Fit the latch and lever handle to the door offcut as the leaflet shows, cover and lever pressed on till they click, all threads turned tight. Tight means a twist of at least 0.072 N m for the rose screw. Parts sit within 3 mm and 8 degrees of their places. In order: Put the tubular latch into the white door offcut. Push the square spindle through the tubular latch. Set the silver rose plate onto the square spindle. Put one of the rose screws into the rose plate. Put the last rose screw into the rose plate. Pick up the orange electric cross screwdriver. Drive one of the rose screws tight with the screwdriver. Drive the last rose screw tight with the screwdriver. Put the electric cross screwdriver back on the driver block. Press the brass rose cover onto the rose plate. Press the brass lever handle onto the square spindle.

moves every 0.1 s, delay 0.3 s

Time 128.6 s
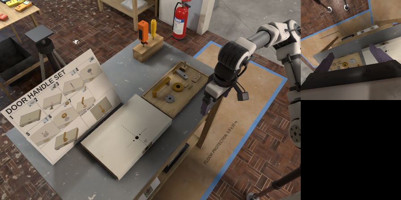C554 R556672366501600500426500433110e623638421

hold
B504500500
B514500499
B529501497
B544501496
B555502495
B562502495
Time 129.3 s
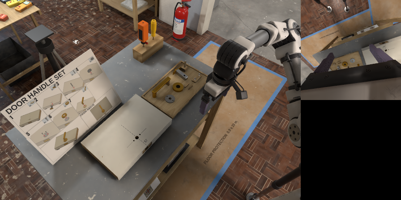C554 R553672370500600500426500433110e620638425

B566502494
B566501494
B562501494
B553501495
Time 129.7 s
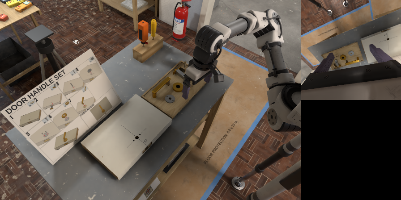C554 R537672389501600500425500434110e605638443

B542501496
B529501497
B514501499
hold
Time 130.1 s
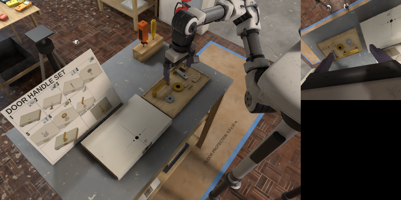C554 R523673408501600500424500435110e592638460

hold
hold
hold
hold
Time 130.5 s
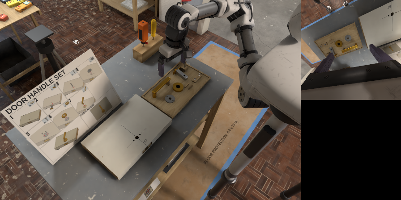C554 R521672410501600500424500435110e590638463

hold
R501503504500500500460
R502507509500500500460
R504514519500500500460
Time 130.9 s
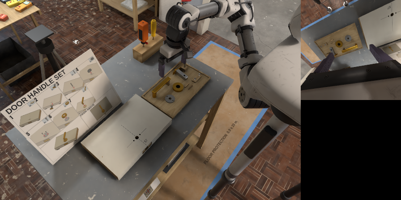C554 R521672410501600500424500435110e590638463

R506520527
R508528536500499500500e526523510
R508533542500499500460e535515506
R509535546500499500460e537514504
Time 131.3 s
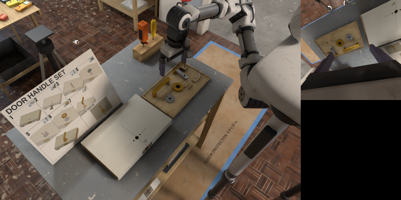C554 R522677417501600500424500435100e595644466

R510535547501499500471e534520504
R510535547e530524504
R510536546501499500500e531511499
R510535546e528509498
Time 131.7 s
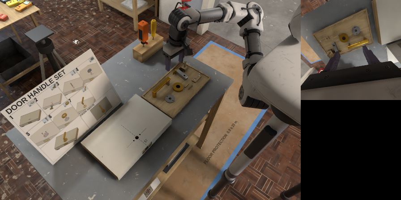C554 R526689432501600499425500434070e605648467

R510535546501499500500e524514499
R509533542500499501500
R508530537
R506525528
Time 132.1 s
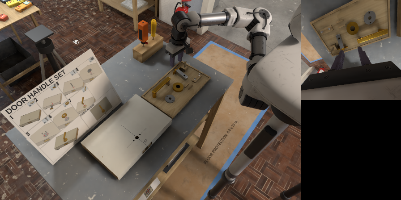C554 R530704450501600500426500433042e617655468

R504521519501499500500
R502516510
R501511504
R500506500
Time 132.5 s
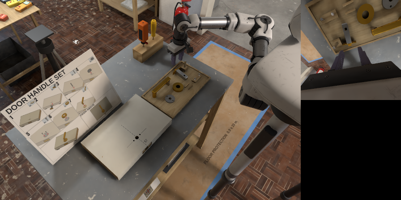C554 R533716465500600500427500432042e623664468

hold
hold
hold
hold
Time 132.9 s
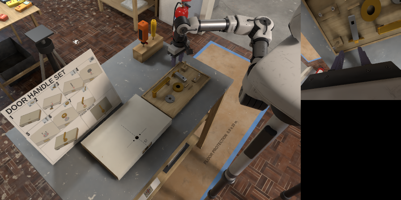C554 R533720466500600500427500432042e624665468

R498501498500500500486
R496504495
R493507491
R492509489
R494508490
R496506493
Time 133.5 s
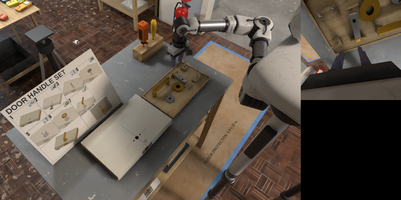C554 R532720465500600500427500432042e623666468

hold
hold
hold
hold
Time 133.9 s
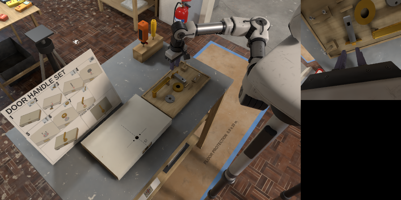C554 R530723461500600500427500432028e620667469

hold
R498503497500498500500
R496506495
R496510494500497500500
R497513495
R498515497
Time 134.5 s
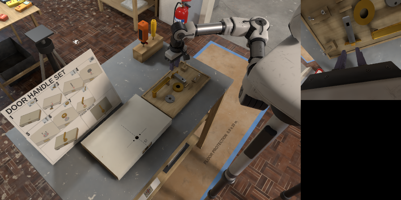C554 R529724461500600500427500431028e620667469

R499514499
R500512500
R500509500
R500505500
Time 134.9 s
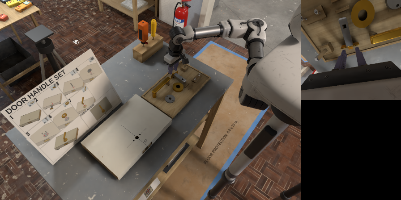C554 R528729459500600500429500429028e618670470

hold
hold
hold
hold
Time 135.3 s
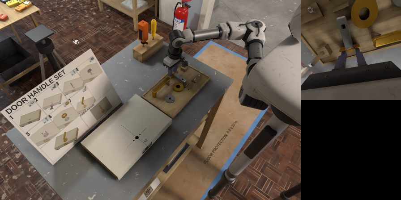C554 R528732459500600500429500429028e618671470

R500500499500499500493
R501500499500499500472
hold
hold
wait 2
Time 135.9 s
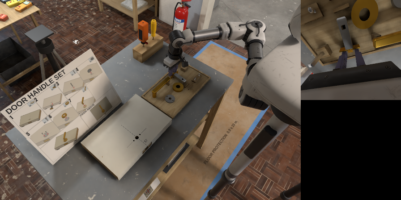C554 R528732458500600500430500429014e619671470

hold
R500495500
R500489500500501500500
R500479500500507500500
R500472498499515500500
R498467489499522500500
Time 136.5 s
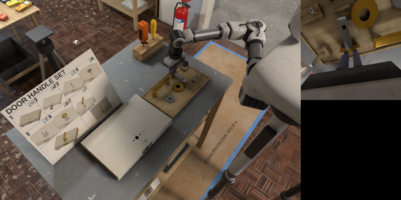C554 R528731458500600500430500429013e619671470

R496467478500527500500
R494476471500531500500
R494486470500532500500
R494493468499533500500
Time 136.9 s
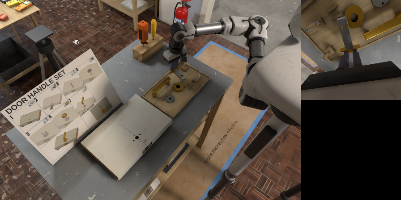C554 R528720456500600500416500446013e618665469

R493494464499533500500
R492495459499533500500
R491496455499533500500
R491497454499533500500
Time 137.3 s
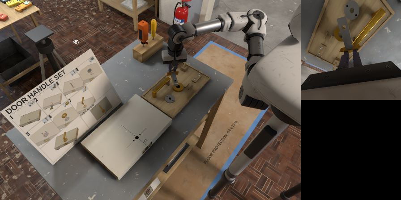C554 R525714443500600500401500489013e613657469

R491497453499533500500
R491497454500533500500e465490496
R491497453500533500500e462497497
R491497454499533500500e462497495
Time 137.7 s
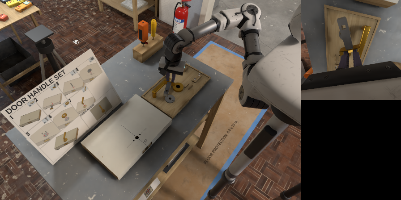C554 R522713426500600500406500534013e604650468

R491496454499533500500e459500494
R491496453499534501500e458500492
R491496453500534501500e454504490
R491497454500533500500e455500487
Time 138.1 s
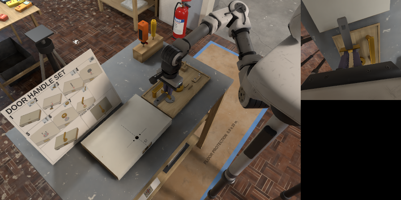C554 R518712407501600500431500572013e589646466

R491497454499533500500e453505483
R491497454499533500500e456498479
R491496454499533500500e456499476
R492496455500533500500e458499475
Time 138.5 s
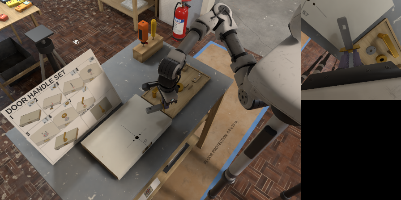C554 R515710388500600501470500595013e570647462

R492497456500533501500e461498473
R492498460500533501500e464503474
R493497464499533500500e470500474
R494498469499529500500e478496478
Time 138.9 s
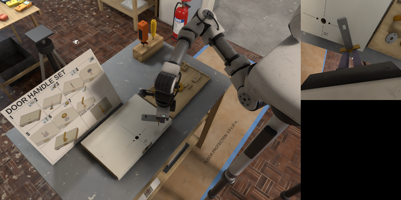C554 R511709368500600500521500598013e548646450

R495499474500523500500e481498481
R496502478500516500500e480511484
R496506481500510500500e482513487
R498508488500505501500
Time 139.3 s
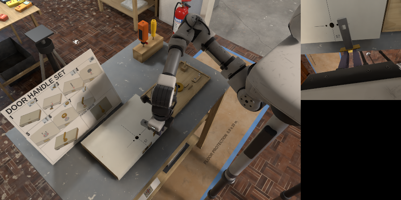C554 R508708355500600500557500582013e538646440

R499507495500502501500
R500505500
hold
hold
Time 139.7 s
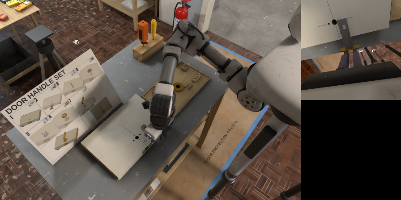C554 R507711349500600500565500576013e533649437

R500499500
hold
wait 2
R502502496
R505504490
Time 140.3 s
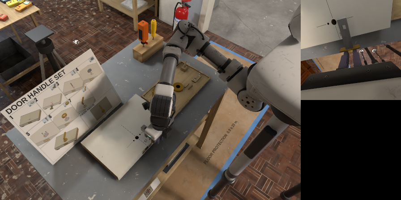C554 R507711350500600500565500576013e533649437

R510509481
R513512473
R515515468
R516517468
R512523475
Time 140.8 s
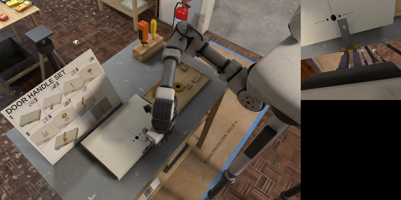C554 R509713346500600500565500576013e531649434

R507527484500499501500
R502525493
R499518499e495513497
R496510503e499509504
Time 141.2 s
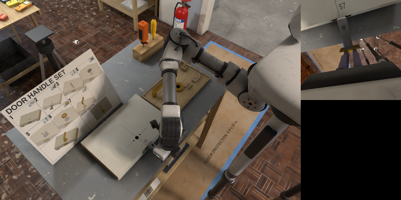C554 R515722333500600501565500576013e523651422

R494505506
R492502507
R492500506
R492500506
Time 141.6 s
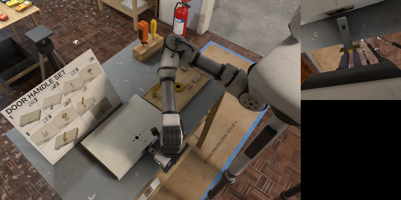C554 R515728333499600500564500577013e521655422

R493500506
R494500506
R495499505
R497499503
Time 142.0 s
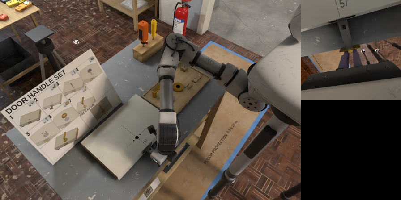C554 R511729335499600500564500577013e523655425

hold
R500500500
hold
hold
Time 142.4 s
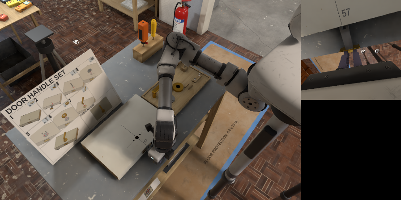C554 R510729337499600500564500577013e523655426

R496500503
R492500506
R487500511
R484500514
R482499516
R482499515
